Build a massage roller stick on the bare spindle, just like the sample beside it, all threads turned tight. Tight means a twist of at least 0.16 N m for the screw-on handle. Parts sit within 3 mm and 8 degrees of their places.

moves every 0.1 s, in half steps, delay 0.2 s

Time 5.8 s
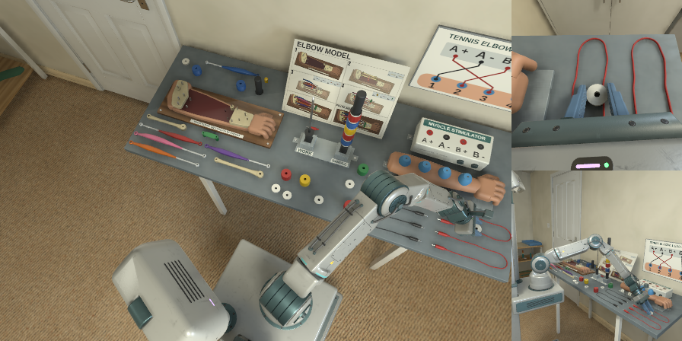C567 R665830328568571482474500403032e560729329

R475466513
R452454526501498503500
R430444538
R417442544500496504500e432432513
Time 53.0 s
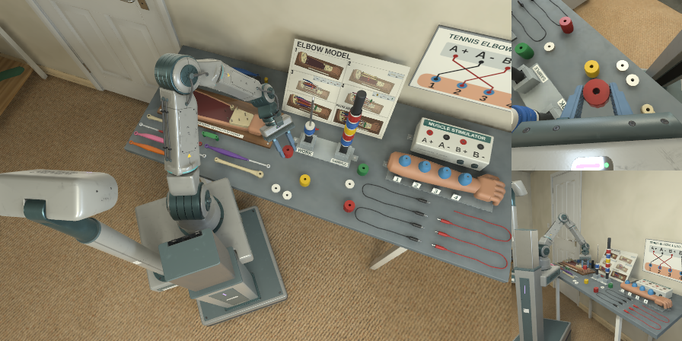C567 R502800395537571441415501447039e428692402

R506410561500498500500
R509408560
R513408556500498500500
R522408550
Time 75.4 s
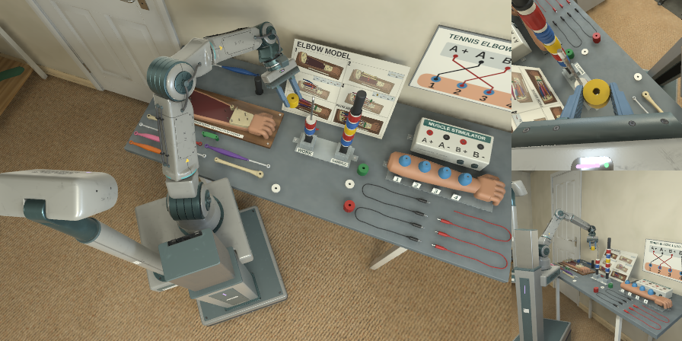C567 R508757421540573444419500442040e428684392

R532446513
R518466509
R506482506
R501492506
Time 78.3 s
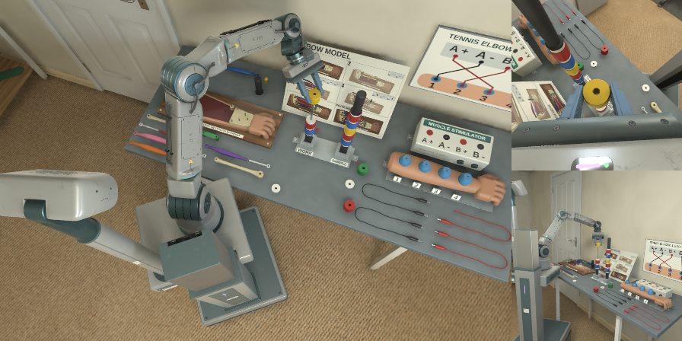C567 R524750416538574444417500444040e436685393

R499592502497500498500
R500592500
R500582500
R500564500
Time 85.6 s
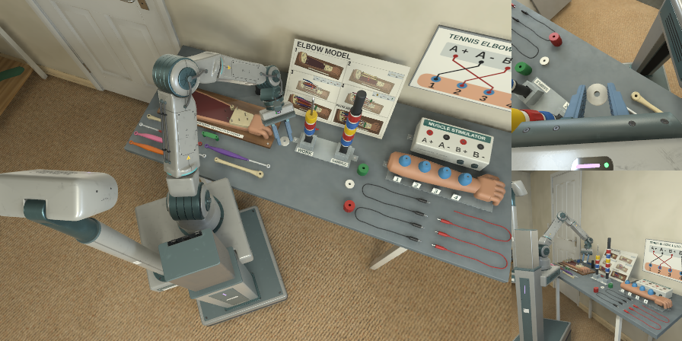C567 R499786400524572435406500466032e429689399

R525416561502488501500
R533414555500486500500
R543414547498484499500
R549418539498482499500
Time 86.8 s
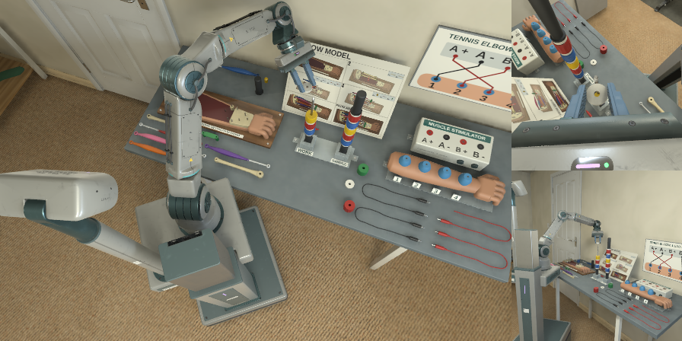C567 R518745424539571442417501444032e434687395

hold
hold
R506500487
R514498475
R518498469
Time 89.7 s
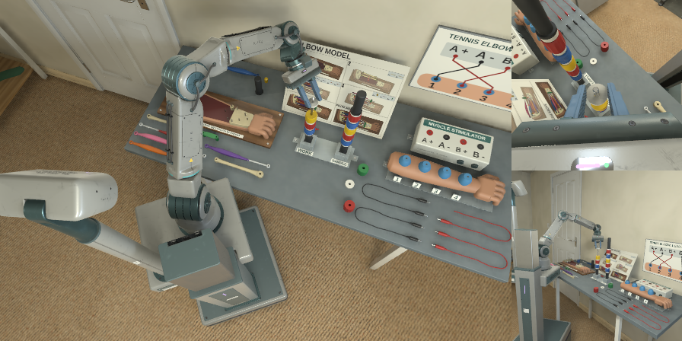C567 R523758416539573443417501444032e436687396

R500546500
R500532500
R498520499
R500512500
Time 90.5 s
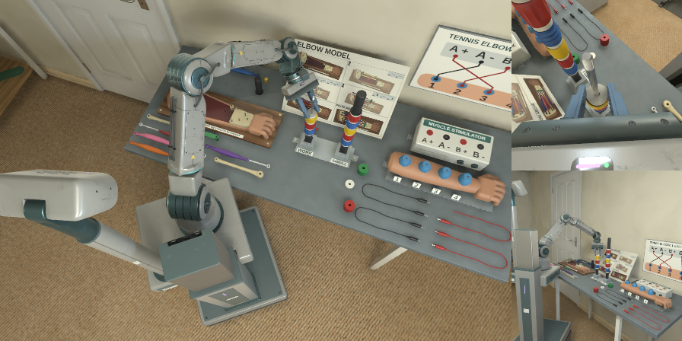C567 R523773416540571442417500444032e437693402

hold
hold
R498498503
R487498520
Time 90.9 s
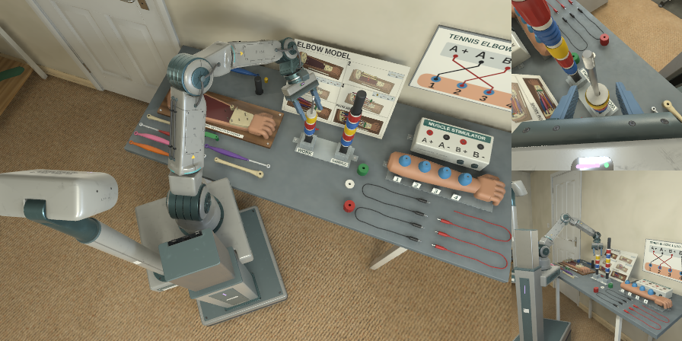C567 R523774416540571441417500444058e437693402

R471500541500502500500
R456502553502512501500
R448504554503522502500
R449508546505530503500
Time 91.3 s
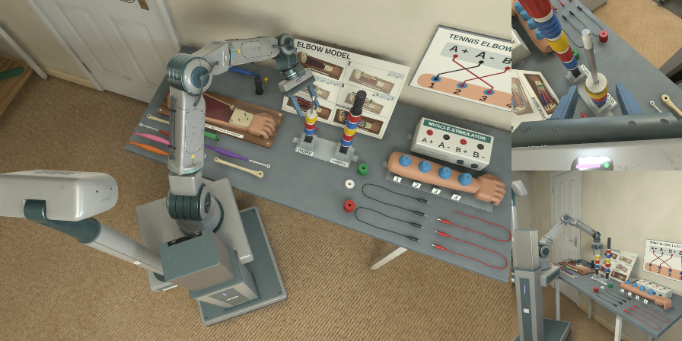C567 R519773422539571441416500445058e436694403

R451508535505536503500
R451510528508538503500
R451512528508538503500
R445514529506538502500
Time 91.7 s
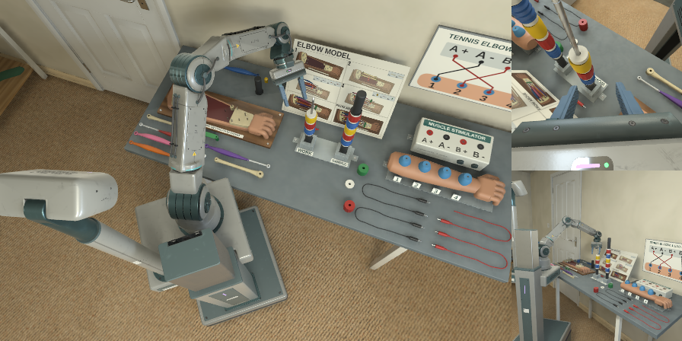C567 R508775431524574437406500466058e436700409

R443518530506538502500
R438522534506538502500
R432524535504538500500
R426526538504538500500
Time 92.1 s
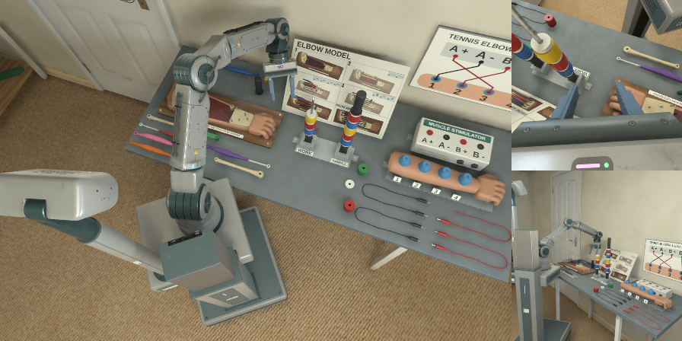C567 R497778437505577437400501493058e437704412

R419526540504538500500e482520517
R416528541503538499500
R412532543502540501500
R406534542502540501500
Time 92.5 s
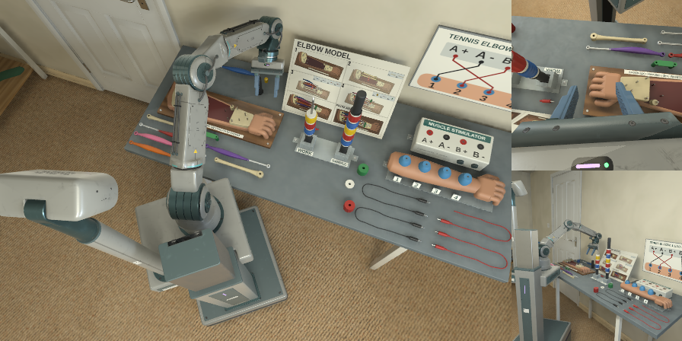C567 R481784445488579440402501520058e435708416

R405532541500538500500
R402534541499538502500
R403534542498538503500
R407532544498538503500
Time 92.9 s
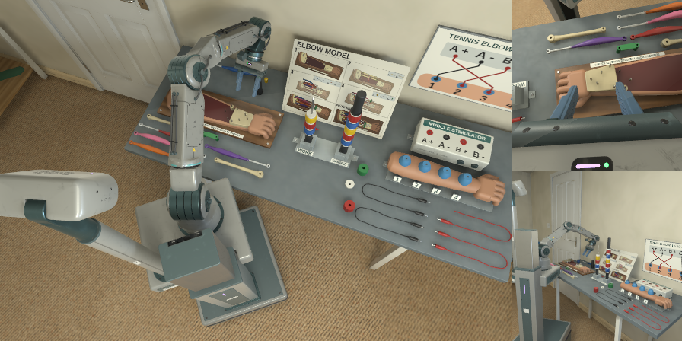C567 R461791454472579446412501547058e430712418

R409530548498538503500
R414530552498538503500
R421528556498538503500e481526514
R427526558498540503500e482528517
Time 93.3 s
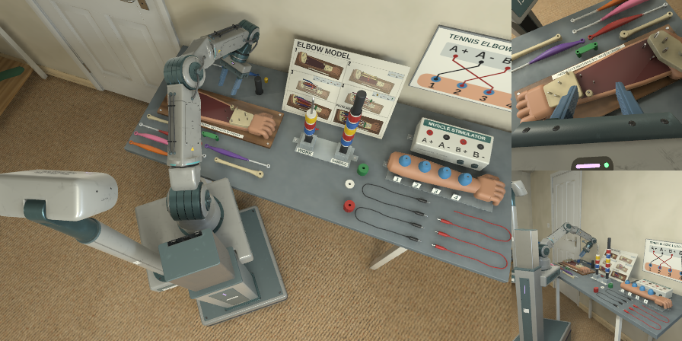C567 R441798464456577454428500569058e426716421

R432522561498540503500
R439520565500538504500
R444520568500538504500
R449520572500538504500
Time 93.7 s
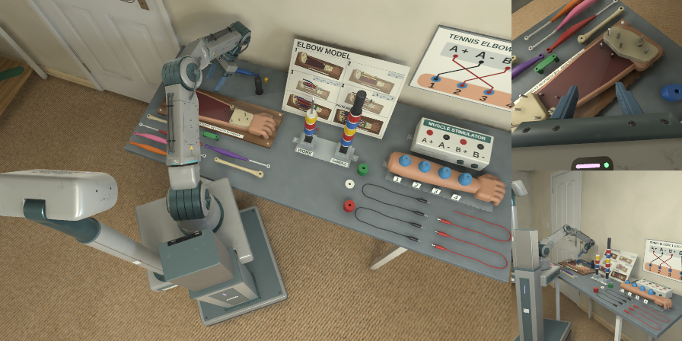C567 R426803476443575467450501587058e422721424

R451518576500538504500
R452518578500538504500
R452518581500538504500
R453520579501536503500
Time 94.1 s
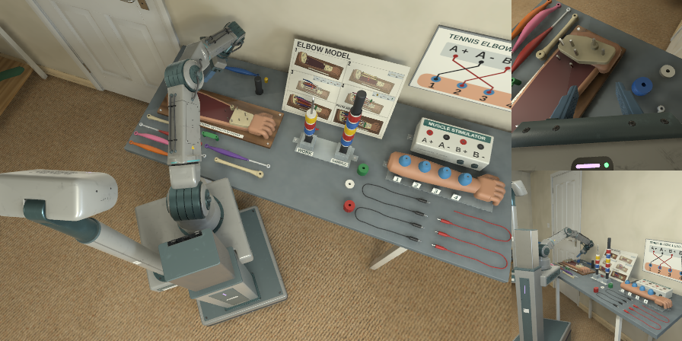C567 R415807491434573483475501597058e422727427

R457520574501532503500
R461518563502524504500
R468518549503518502500
R478514534
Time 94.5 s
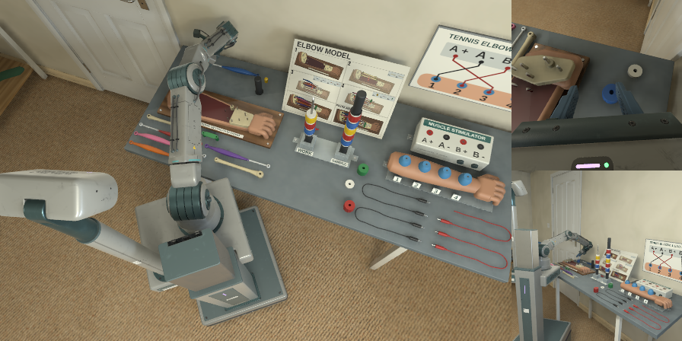C567 R405811507430571499499501600058e421735429

R485510519501504498500
R495506508500502500500
hold
hold
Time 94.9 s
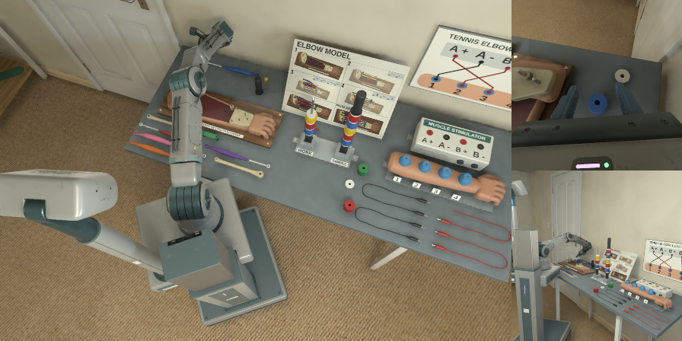C567 R400814513430571503506501600058e421741431

R500500500
R500502500
R504516498e494510501
R508532495
R509542494
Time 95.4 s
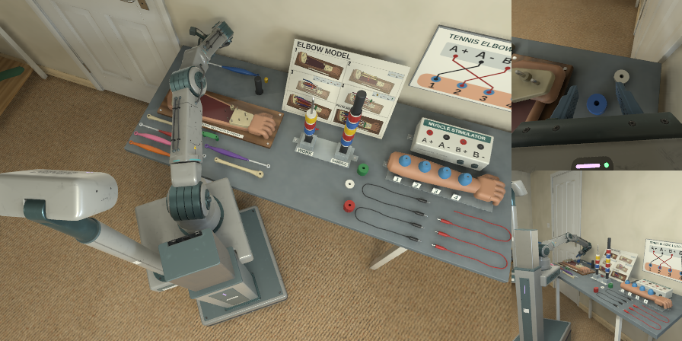C567 R400814513429571504506500600058e421741431

R508544495
R506540499
R501536498
R500524500
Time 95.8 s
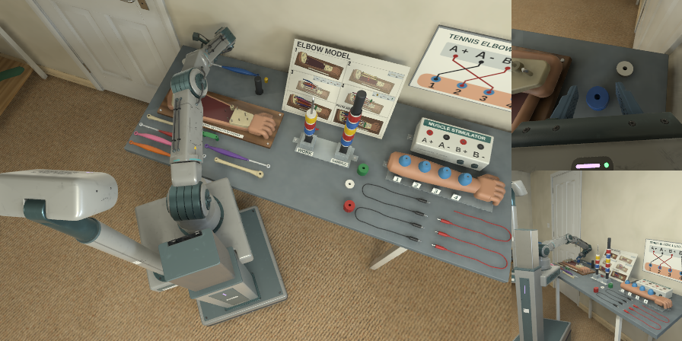C567 R402822512429571504506500600058e421746432

R500516500
R500506500
hold
hold
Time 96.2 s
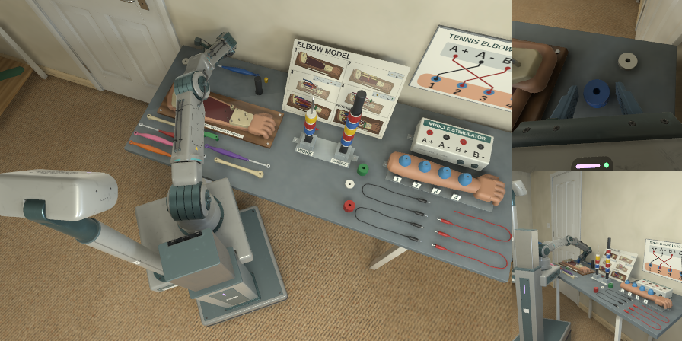C567 R402827512429571504506501600058e422750432

hold
R500500500500500500460
R500500500500500500460
R500500500500500500460
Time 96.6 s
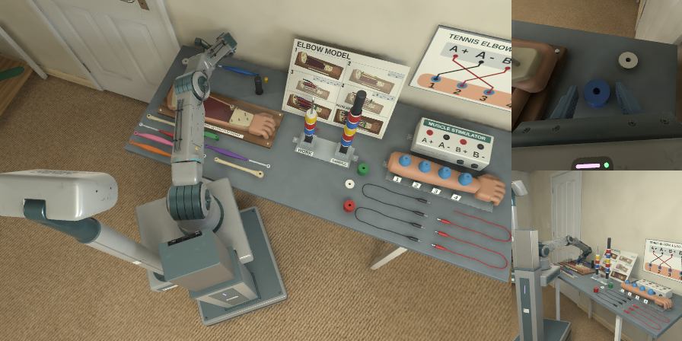C567 R402828512429571504506500600058e422750432

R500500500500500500490
R500498500500500500490
R501490498500500500490
R502478494501498498500
R510458478501490498500
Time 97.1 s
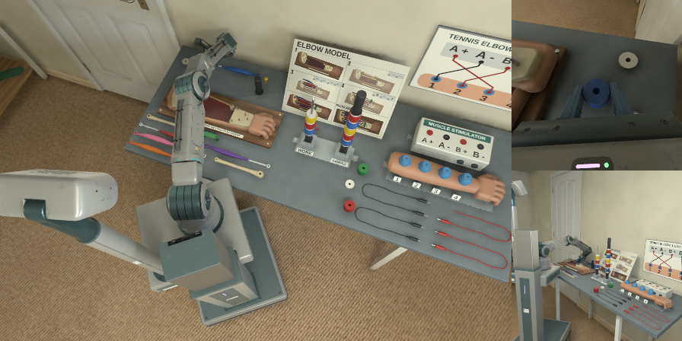C567 R402828512429571504506500600040e422750432

R517442459499482497500
R526430438499474497500
R530424424499468494500e485424479
R537424414499464494500e485426476
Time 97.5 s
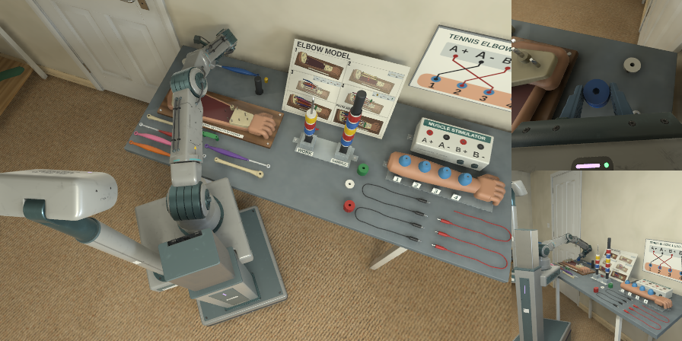C567 R404820508430572500500500600040e421741431

R539428411499462494500
R540434412500460496500
R542438413500460496500
R541442415500460496500
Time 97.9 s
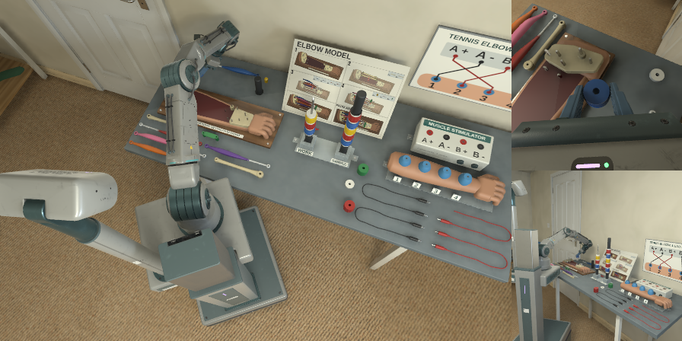C567 R411805491435574484476500597040e419725426

R542446417500460496500
R544450421500460496500
R548456426499460497500e495462475
R552462431500458500500e499472480
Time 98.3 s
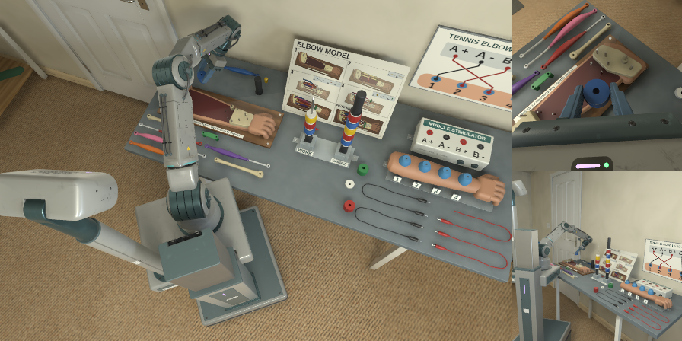C567 R419792474444576468450500586040e418712419

R556466439500458500500
R566468445497460501500
R576470449497460501500
R585470453497460501500
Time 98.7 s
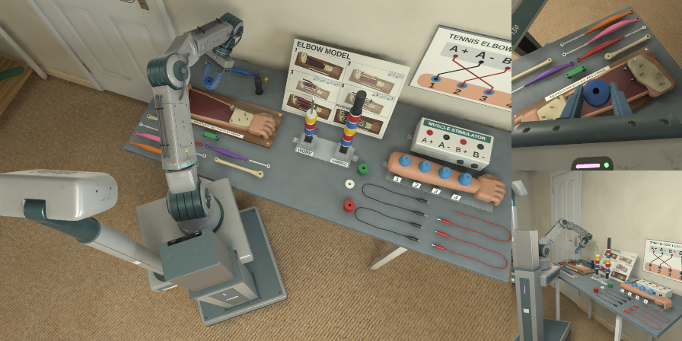C567 R430784459456577454427500568040e417705414

R593466456497460501500
R600462460496462500500
R606462461496462500500
R606460461496462500500
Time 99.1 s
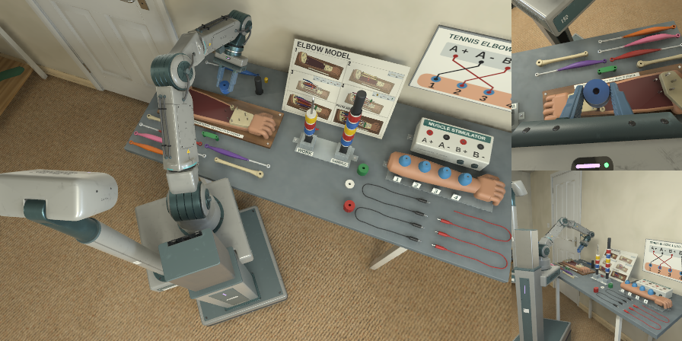C567 R447777449471576442411500545040e422702412

R605458463497460501500
R602456468497460501500e523492491
R598456470496460500500e518492490
R591458473496460500500e516488486
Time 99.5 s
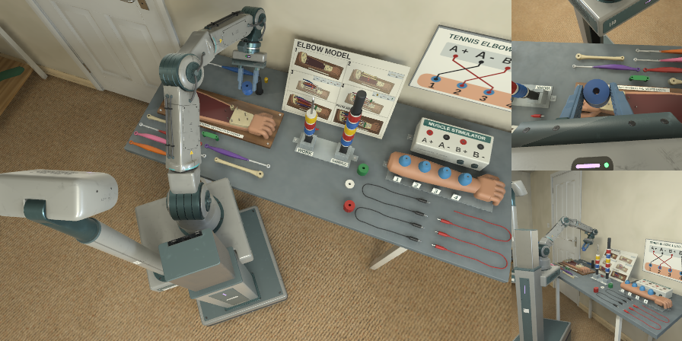C567 R469769441488574434402500518040e429700410

R586460474498460499500e514482483
R579460477498462499500e510478480
R572460480498462499500e507478478
R569462482498460499500
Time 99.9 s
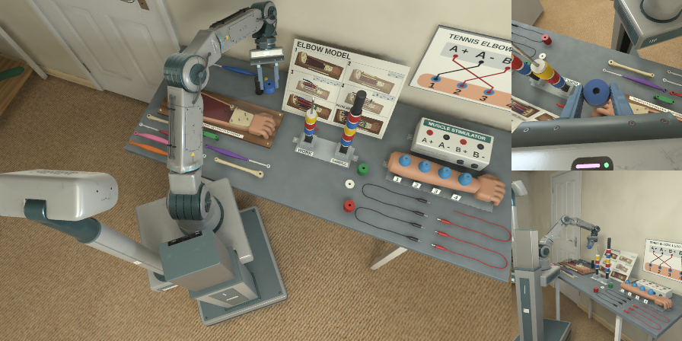C567 R489760435507573432401500490040e433697407

R565462480498460499500
R562460478498464499500
R556462479499468497500
R549466479499476497500
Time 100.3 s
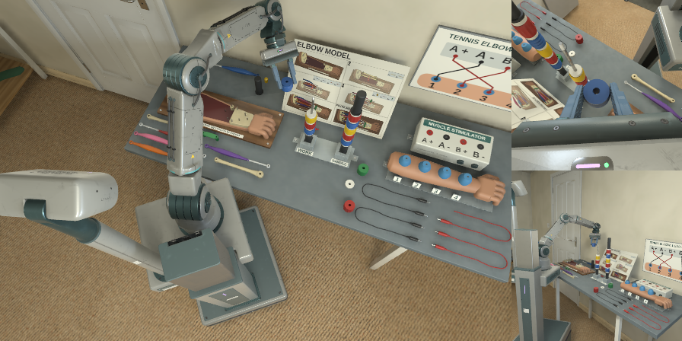C567 R504752431526572435407500462040e434692402

R541468481498482499500
R530478484500490500500
R519486489500496500500
R509494494
